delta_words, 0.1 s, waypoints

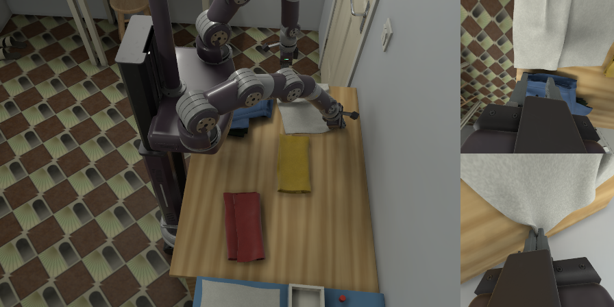R 453 1309 1040, 48 85 23, 15 -33 93, 6. L 218 1195 1243, 0 100 0, -9 0 -100, 39. Base. Camera 2140, -1 83 57, 100 1 0

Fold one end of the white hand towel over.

R right 1 near 1 tipaway 0 open 1 L right 0 B500501500
